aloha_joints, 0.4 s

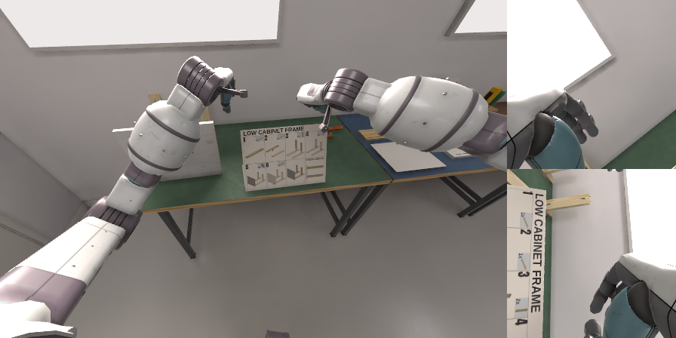R joints 89 52 -79 111 29 -58 8, 801 -212 1199, 63 -43 -64, 64 76 12, 2, tips 24 42 134, 27 75 136, 9 54 93. L joints 55 25 -30 115 10 -85 36, 774 119 1230, 47 0 -88, -88 1 -47, 50, tips 21 -23 153, 33 -93 154, 9 -93 154. Torso joints 555. Base. Head 2 46. Camera 127 2 1536, 70 3 -72, 4 -100 0
[0.967, 0.436, -0.529, 2.006, 0.178, -1.479, 0.634, 0.42, 0.021, -0.023, 0.153, 0.033, -0.093, 0.154, 0.009, -0.093, 0.154, 1.551, 0.910, -1.375, 1.939, 0.512, -1.015, 0.142, 0.02, 0.024, 0.042, 0.134, 0.027, 0.075, 0.136, 0.009, 0.054, 0.093, 0.555, 0.000, 0.000, 0.000, 0.036, 0.802]

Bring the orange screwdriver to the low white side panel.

[0.967, 0.437, -0.529, 2.006, 0.178, -1.479, 0.634, 0.42, 0.022, -0.023, 0.153, 0.034, -0.092, 0.154, 0.009, -0.094, 0.154, 1.551, 0.910, -1.375, 1.938, 0.512, -1.016, 0.142, 0.02, 0.024, 0.042, 0.133, 0.027, 0.075, 0.136, 0.009, 0.055, 0.093, 0.555, 0.018, -0.070, 0.015, 0.037, 0.802]
